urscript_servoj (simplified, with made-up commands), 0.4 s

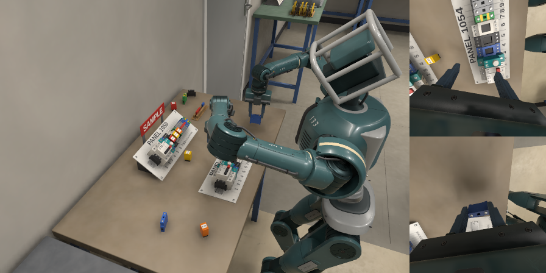R joints 99 68 -97 124 -87 90 -42, 369 -274 102, -1 -2 -100, -99 -13 1, 43. L joints 113 23 -111 101 -70 75 -44, 432 63 123, -1 0 -100, -90 43 0, 78. Torso joints 399. Base. Camera 137 962 915, 29 -74 -61, -93 -37 1
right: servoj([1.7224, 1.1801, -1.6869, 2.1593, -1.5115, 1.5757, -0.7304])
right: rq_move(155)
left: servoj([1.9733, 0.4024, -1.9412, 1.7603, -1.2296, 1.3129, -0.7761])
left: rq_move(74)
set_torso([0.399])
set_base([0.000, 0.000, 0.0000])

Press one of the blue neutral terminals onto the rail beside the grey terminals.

right: servoj([1.6750, 0.7976, -1.6599, 2.0734, -1.5159, 1.5268, -0.3318])
right: rq_move(181)
left: servoj([1.9542, 0.7108, -1.9590, 1.7703, -1.3047, 1.3959, -1.3836])
set_base([0.000, 0.000, -0.0001])
